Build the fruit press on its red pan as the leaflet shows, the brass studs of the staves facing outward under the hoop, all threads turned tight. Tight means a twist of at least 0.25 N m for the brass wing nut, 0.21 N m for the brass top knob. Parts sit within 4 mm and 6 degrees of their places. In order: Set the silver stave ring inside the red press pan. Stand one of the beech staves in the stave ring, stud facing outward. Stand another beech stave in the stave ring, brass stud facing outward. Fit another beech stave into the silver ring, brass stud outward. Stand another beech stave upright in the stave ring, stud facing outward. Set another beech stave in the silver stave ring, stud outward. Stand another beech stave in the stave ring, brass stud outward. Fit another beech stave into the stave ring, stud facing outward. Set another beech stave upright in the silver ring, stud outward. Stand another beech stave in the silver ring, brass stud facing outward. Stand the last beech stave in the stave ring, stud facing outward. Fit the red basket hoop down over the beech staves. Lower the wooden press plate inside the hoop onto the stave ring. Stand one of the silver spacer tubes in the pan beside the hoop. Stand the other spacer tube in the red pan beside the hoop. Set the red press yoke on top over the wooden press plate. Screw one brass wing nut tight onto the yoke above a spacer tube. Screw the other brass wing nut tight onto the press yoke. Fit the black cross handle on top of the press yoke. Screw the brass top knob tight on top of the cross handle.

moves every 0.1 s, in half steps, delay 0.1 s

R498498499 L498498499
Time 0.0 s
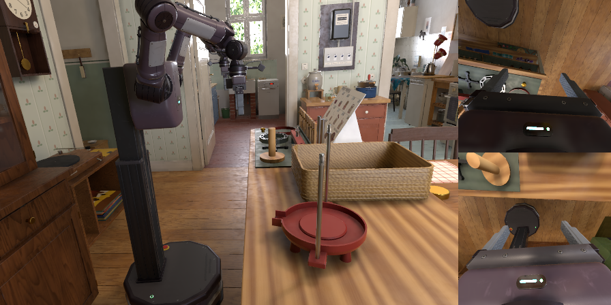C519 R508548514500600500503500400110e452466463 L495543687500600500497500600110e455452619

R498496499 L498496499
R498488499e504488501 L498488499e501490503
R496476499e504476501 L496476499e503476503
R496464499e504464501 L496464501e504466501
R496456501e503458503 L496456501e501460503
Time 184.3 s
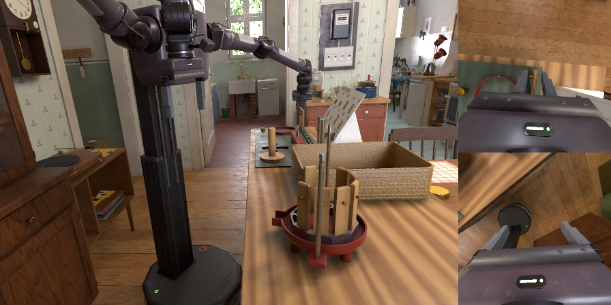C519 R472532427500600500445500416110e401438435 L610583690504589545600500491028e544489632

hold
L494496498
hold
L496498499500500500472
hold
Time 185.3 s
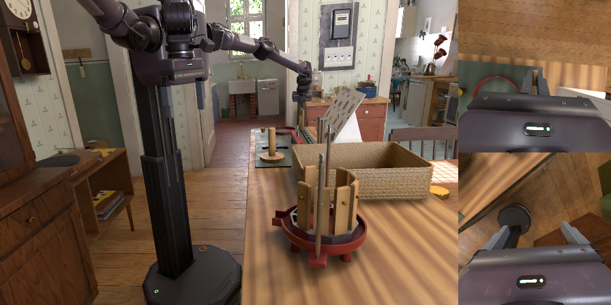C519 R472532427500600500445500416110e401438435 L609584691504589545600500491009e544490631

L496480499
L499464497
L506454489
L518446474500502500500
L530438451497506501500
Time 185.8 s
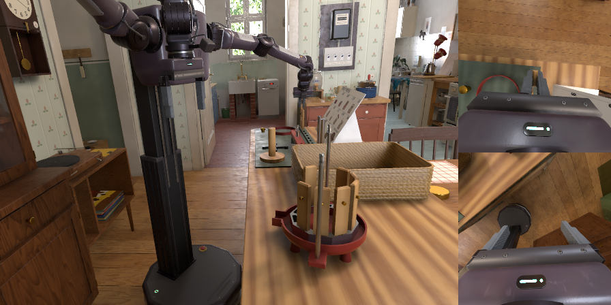C519 R472532427500600500445500416110e401438435 L611576689504589545600500491009e544486633

L539434431497508501500
L538440410497508501500
L527448393497510501500
L509462384497512503500
L493478381497512503500
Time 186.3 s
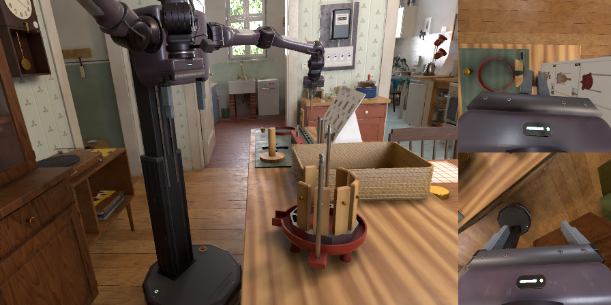C519 R472532427500600500445500416110e401438435 L621561665507590543598501482009e546477631

L484490378497512503500
L480498376495512502500e508488488
L481506374495516502500e513490481
L481508374495518502500e518494474
L476506377495516502500
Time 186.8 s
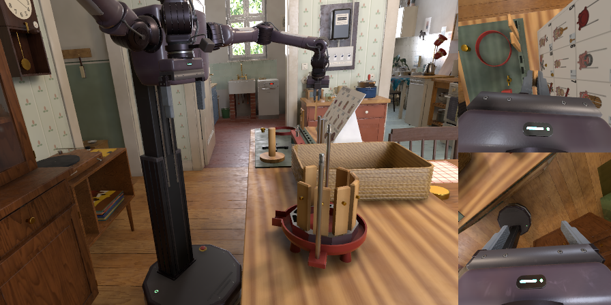C519 R472532427500600500445500416110e401438435 L617560631510592539595503469009e546473632

L468500380495514502500
L466498392497510501500
L471498409497506501500e520492461
L479500433497504501500e517488464
L488500457e513488471
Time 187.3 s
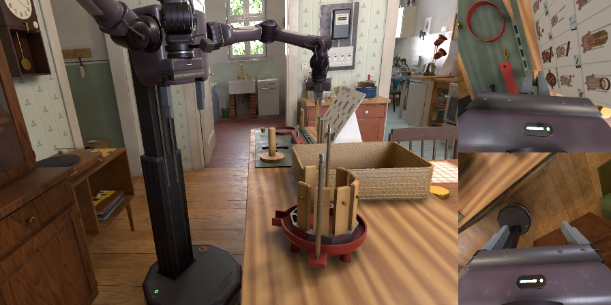C519 R472532427500600500445500416110e401438435 L610561602512593535591503459009e550471624

L494500481
hold
L497498503
hold
hold
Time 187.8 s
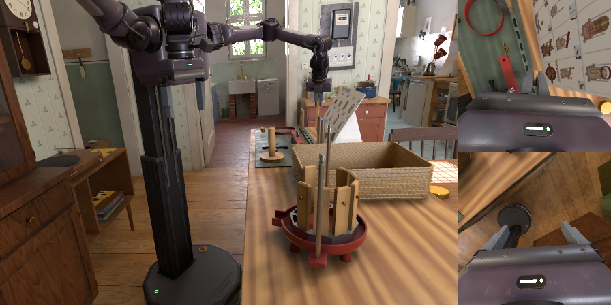C519 R472532427500600500445500416110e401438435 L609561598512593534591503459009e551470621

hold
hold
L499498502
hold
hold
hold
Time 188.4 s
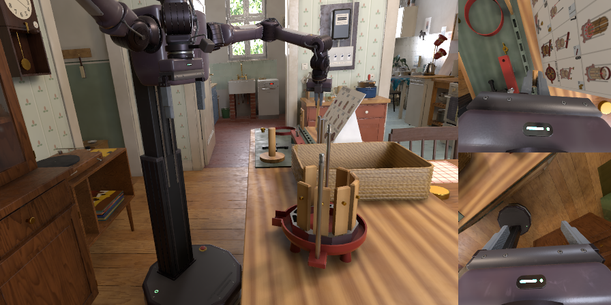C519 R472532427500600500445500416110e401438435 L609561598512593534591503459009e551470621

B502497496
B509486485
B517472472
B522462463
B523461461
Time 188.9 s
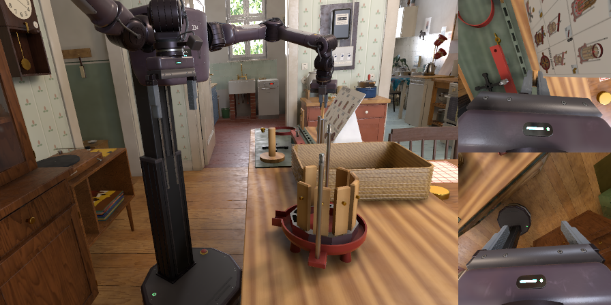C519 R464531418500600499441499420110e396438430 L612562581514594533589503454009e554470609

B519467467
B512480480
hold
hold
hold
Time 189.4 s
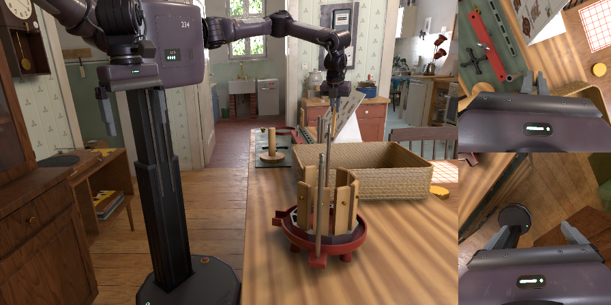C519 R450533398501600501434501425110e381438418 L611560548517593533584503446009e557470581

L502502501
hold
hold
hold
hold
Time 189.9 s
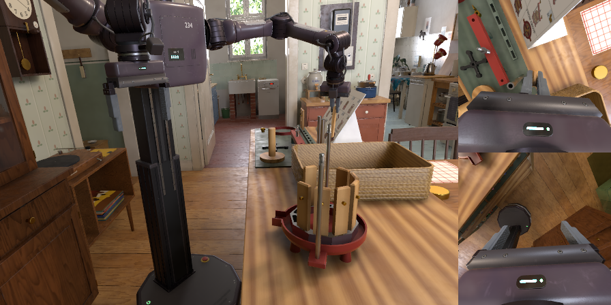C519 R452533399500600500434500425110e383438419 L612561549517593533584504446009e558470581

hold
hold
L496496488
L491488461
L480476429500506500500e510488455
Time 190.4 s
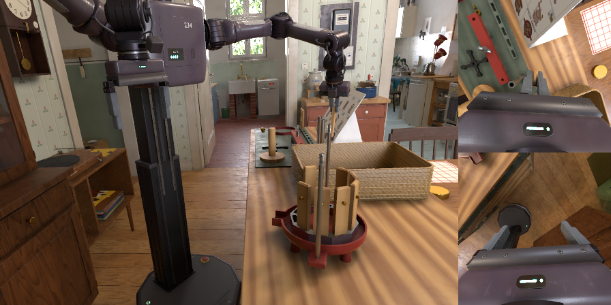C519 R452532401500600499434500425110e383438419 L611561549517593532584503446009e558470581

L469468408497514501500e509472446
L454462397495532502500e502456452
L442462395492548504500e499462468
L434470394492554504500e499474466
L432478391493552502500
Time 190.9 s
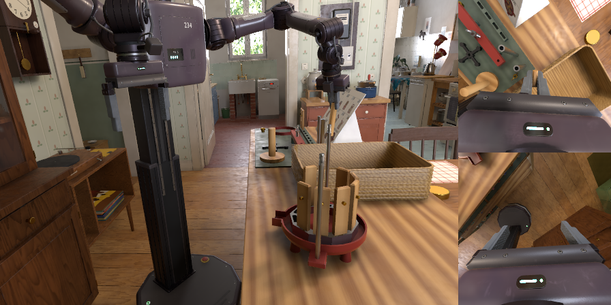C519 R451532400500600500434500425110e382438419 L600552522523595523566502425009e558462571

L428486392494550500500
L424490392494546498500e495474441
L414492402497540497500e492468433
L408492408497538497500e490478433
L404494413497536497500
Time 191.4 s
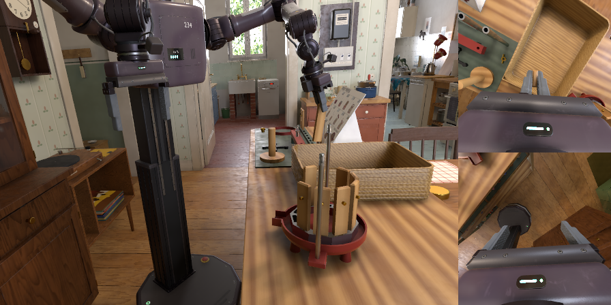C519 R452532400500600500434500425110e383438418 L578549492531595507527498404009e557455557

L404496413498534495500
L412502407498532493500
L423508400500532494500e470502400
L442516388500532494500e460508397
L464522381498530493500e455522399
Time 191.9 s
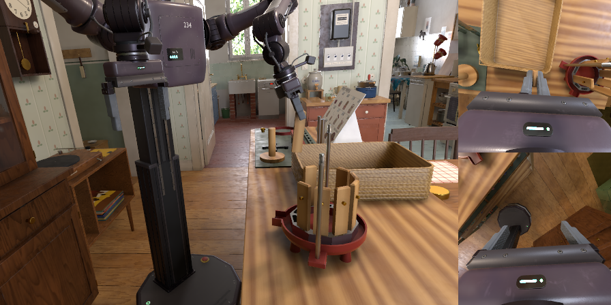C519 R451532400500600500434500425110e383438418 L554550465537593495494497400009e552454534

L488528379498526493500e451530406
L509530380500524494500e449546412
L525534382500522494500
L536534387498520493500
L539530403496518492500e442570437
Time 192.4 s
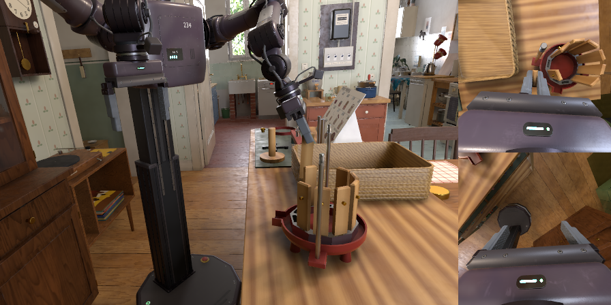C519 R451532400500600500434500425110e383438419 L553559431540591487471499404009e537463509

Re507498498 L536528424498516493500e445580451
L525526458e454568467
L515522486499502497500e469546480
L508512501
hold
